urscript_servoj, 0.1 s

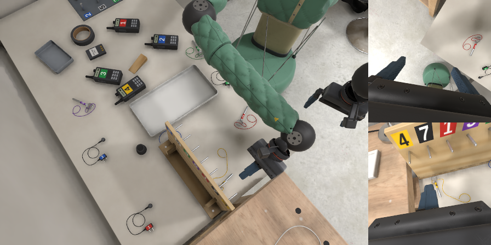R joints 95 1 -90 69 47 -91 89, 984 176 124, 67 -28 -69, -39 -92 0, 0. L joints 113 57 -96 111 106 -98 55, 696 297 202, 0 0 -100, 0 -100 0, 110. Torso joints 462. Camera 1172 72 916, -28 -18 -94, -53 85 0
servoj([1.6527, 0.0221, -1.5650, 1.2029, 0.8237, -1.5940, 1.5590]) # right
rq_move(255) # right
servoj([1.9729, 0.9926, -1.6669, 1.9408, 1.8542, -1.7139, 0.9578]) # left
rq_move(0) # left
set_torso([0.462])

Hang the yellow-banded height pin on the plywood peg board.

servoj([1.6403, 0.0292, -1.5440, 1.1955, 0.8559, -1.5890, 1.5347]) # right
rq_move(220) # right
